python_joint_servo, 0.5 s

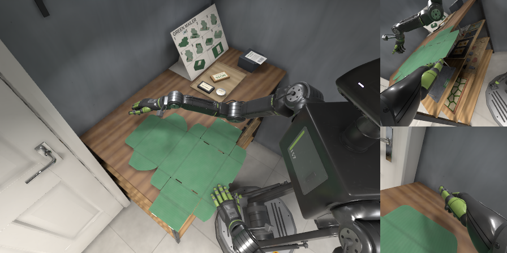R joints 32 26 -3 77 14 -51 30, 665 -391 928, 41 10 -91, 83 -44 33, 0, tips 65 96 80, 22 67 97, 5 70 104, -13 65 98, -30 58 85. L joints 7 40 -43 124 57 -56 -32, 284 46 826, 3 -18 -98, -19 96 -19, 29, tips 56 -104 74, 26 -141 100, 4 -154 101, -18 -145 97, -40 -123 85. Torso joints 465. Base. Camera 457 267 1770, -3 -58 -82, -100 4 0
right.servo_j([0.558, 0.446, -0.059, 1.345, 0.238, -0.898, 0.530])
right.gripper.move(0.000)
right.move_thumb(0.065, 0.096, 0.080)
right.move_index(0.022, 0.067, 0.097)
right.move_middle(0.005, 0.070, 0.104)
right.move_ring(-0.013, 0.065, 0.098)
right.move_little(-0.030, 0.058, 0.085)
left.servo_j([0.122, 0.692, -0.742, 2.156, 0.998, -0.975, -0.554])
left.gripper.move(0.029)
left.move_thumb(0.056, -0.104, 0.074)
left.move_index(0.026, -0.141, 0.100)
left.move_middle(0.004, -0.154, 0.101)
left.move_ring(-0.018, -0.145, 0.097)
left.move_little(-0.040, -0.123, 0.085)
torso.move(0.465)
base.move(0.000, 0.000, 0.000)

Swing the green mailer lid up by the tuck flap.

right.servo_j([0.559, 0.446, -0.059, 1.343, 0.238, -0.897, 0.530])
right.move_thumb(0.064, 0.096, 0.080)
right.move_middle(0.005, 0.070, 0.103)
right.move_little(-0.031, 0.059, 0.084)
left.servo_j([0.256, 0.565, -0.759, 2.097, 0.975, -1.082, -0.480])
left.gripper.move(0.028)
left.move_index(0.027, -0.143, 0.097)
left.move_middle(0.004, -0.154, 0.102)
left.move_ring(-0.017, -0.145, 0.097)
